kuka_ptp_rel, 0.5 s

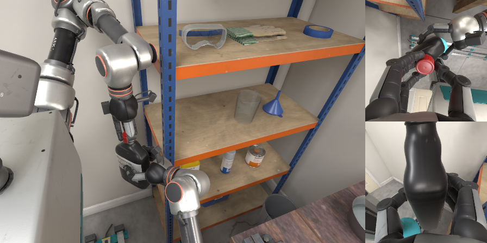R joints 40 6 -61 119 94 -63 53, 275 211 128, -59 77 -23, 80 61 -1, 49, tips 0 -33 143, 23 33 147, 0 33 147, -23 33 147. L joints -25 129 52 139 -53 76 -15, 271 218 245, -1 0 -100, 9 -100 0, 32, tips 0 23 143, 23 -12 146, 0 -27 146, -23 -3 145. Torso joints 750. Camera 252 -255 680, 29 71 -64, 94 -35 4

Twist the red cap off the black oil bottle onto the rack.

R: PTP_REL {A1 0.12, A2 -0.02, A3 0.09, A4 0.16, A5 0.01, A6 -0.01, A7 0.25}
R: GRIP(34.0)
L: PTP_REL {A1 10.29, A2 4.92, A3 -11.77, A4 0.44, A5 3.94, A6 -6.09, A7 49.14}
L: GRIP(17.7)
L: SET_middle({middle_x 0.0, middle_y 1.1, middle_z -0.5})
SET_torso({t1 -1.7})
